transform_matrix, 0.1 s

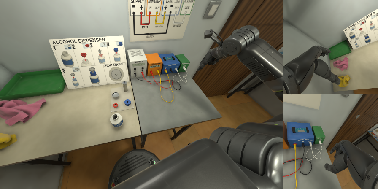R 392 -548 188, 18 12 -98, 57 -82 0, 26, tips 15 18 124, 15 76 125, 6 43 74, -10 40 66, -21 39 60. L 460 383 480, 0 0 -100, -100 0 0, 96, tips 15 12 123, 21 -106 124, 4 -106 125, -13 -107 122, -28 -104 102. Base. Head -24 48. Camera 101 -32 512, 55 -27 -79, -40 -92 3
right matrix: 0.800 0.573 0.176 0.392 0.560 -0.819 0.123 -0.548 0.214 0.000 -0.977 0.188; gripper: 0.026; thumb: 0.015 0.018 0.124; index: 0.015 0.076 0.125; middle: 0.006 0.043 0.074; ring: -0.010 0.040 0.066; little: -0.021 0.039 0.060
left matrix: 0.001 -1.000 0.001 0.460 -1.000 -0.001 -0.003 0.383 0.003 -0.001 -1.000 0.480; gripper: 0.096; thumb: 0.015 0.012 0.123; index: 0.021 -0.106 0.124; middle: 0.004 -0.106 0.125; ring: -0.013 -0.107 0.122; little: -0.028 -0.104 0.102
base: 0.000 0.000 0.000
head: -0.414 0.838

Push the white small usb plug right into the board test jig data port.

done
